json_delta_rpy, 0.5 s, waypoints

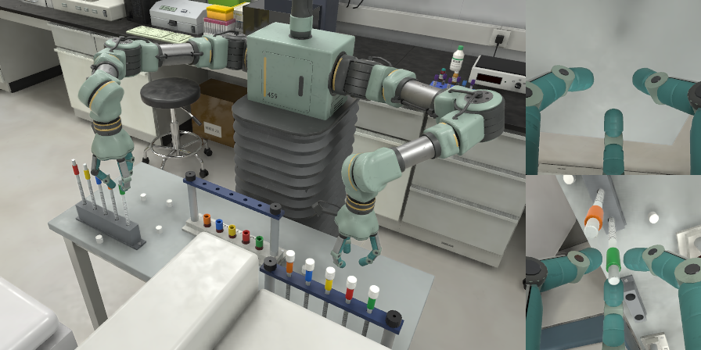R 602 -190 195, 0 0 -100, -64 77 0, 21, tips 0 -19 145, 16 9 145, -16 9 145. L 449 366 99, 0 0 -100, -78 -62 0, 38, tips 0 27 146, 23 -14 147, -24 -13 146. Base. Camera 1181 557 831, -71 -42 -57, -51 86 1

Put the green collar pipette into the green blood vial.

{"right": {"position": {"x": 0.2, "y": 0.2, "z": -7.2}, "rotation": {"roll": 0.0, "pitch": -0.1, "yaw": 0.0}, "grip": 0.18, "thumb": {"thumb_x": 0.0, "thumb_y": -1.9, "thumb_z": 1.6}, "index": {"index_x": 3.7, "index_y": 1.4, "index_z": 2.4}, "middle": {"middle_x": -3.4, "middle_y": 1.6, "middle_z": 2.4}}, "left": {"position": {"x": -0.2, "y": 0.2, "z": 0.1}, "thumb": {"thumb_x": 0.0, "thumb_y": -0.2, "thumb_z": 0.0}, "index": {"index_x": -0.1, "index_y": -0.6, "index_z": -0.1}, "middle": {"middle_x": 0.0, "middle_y": 0.2, "middle_z": 0.1}}}
